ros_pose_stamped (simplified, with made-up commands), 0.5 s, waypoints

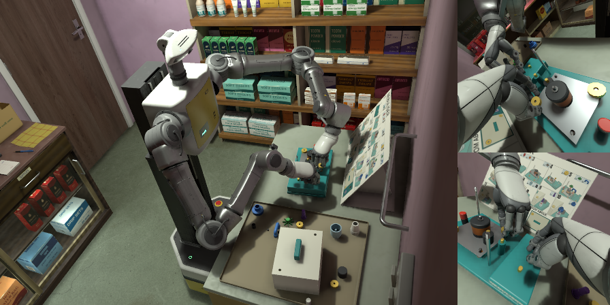R 545 -35 62, 4 30 -95, 97 24 11, 5, tips 17 40 134, 26 61 136, 7 61 135, -11 43 71. L 571 72 49, 0 -1 -100, 37 93 -1, 21, tips 15 -31 134, 26 -68 136, 6 -69 136, -11 -44 72. Base. Camera 832 -1060 1168, -39 65 -65, 91 38 -18
right_pose: {position: {x: 0.5448, y: -0.0354, z: 0.0623}, orientation: {x: -0.604, y: -0.782, z: -0.131, w: 0.075}}
right_gripper: {position: 0.0053}
right_thumb: {thumb_x: 0.0168, thumb_y: 0.0397, thumb_z: 0.1342}
right_index: {index_x: 0.0260, index_y: 0.0612, index_z: 0.1356}
right_middle: {middle_x: 0.0068, middle_y: 0.0611, middle_z: 0.1352}
right_ring: {ring_x: -0.0107, ring_y: 0.0431, ring_z: 0.0713}
left_pose: {position: {x: 0.5705, y: 0.0723, z: 0.0492}, orientation: {x: -0.187, y: -0.982, z: 0.003, w: 0.002}}
left_gripper: {position: 0.0214}
left_thumb: {thumb_x: 0.0153, thumb_y: -0.0312, thumb_z: 0.1344}
left_index: {index_x: 0.0258, index_y: -0.0682, index_z: 0.1359}
left_middle: {middle_x: 0.0065, middle_y: -0.0692, middle_z: 0.1357}
left_ring: {ring_x: -0.0111, ring_y: -0.0436, ring_z: 0.0716}
base: {forward: 0.0000, left: 0.0000, turn_left: 0.000}

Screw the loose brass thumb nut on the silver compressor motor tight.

right_pose: {position: {x: 0.5434, y: -0.0355, z: 0.0447}, orientation: {x: -0.607, y: -0.781, z: -0.121, w: 0.085}}
right_gripper: {position: 0.0134}
right_thumb: {thumb_x: 0.0169, thumb_y: 0.0385, thumb_z: 0.1346}
right_index: {index_x: 0.0260, index_y: 0.0614, index_z: 0.1356}
right_middle: {middle_x: 0.0068, middle_y: 0.0747, middle_z: 0.1423}
right_ring: {ring_x: -0.0107, ring_y: 0.0431, ring_z: 0.0707}
left_pose: {position: {x: 0.5714, y: 0.0720, z: 0.0487}, orientation: {x: -0.306, y: -0.952, z: 0.003, w: 0.001}}
left_gripper: {position: 0.0000}
left_thumb: {thumb_x: 0.0195, thumb_y: -0.0684, thumb_z: 0.1184}
left_index: {index_x: 0.0229, index_y: -0.0486, index_z: 0.1282}
left_middle: {middle_x: 0.0056, middle_y: -0.0503, middle_z: 0.1266}
left_ring: {ring_x: -0.0111, ring_y: -0.0436, ring_z: 0.0686}
